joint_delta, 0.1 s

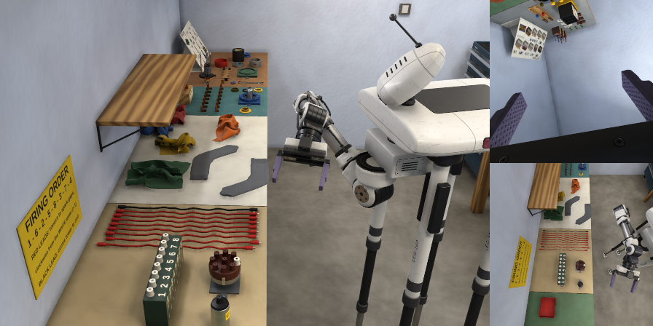R joints 66 119 -46 124 119 -40 21, 586 242 522, 44 81 -40, -89 46 -3, 110. Torso joints 672. Base. Camera 956 1305 1202, -18 -85 -49, -98 21 0

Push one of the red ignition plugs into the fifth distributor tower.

R504503491504517498493500 T499
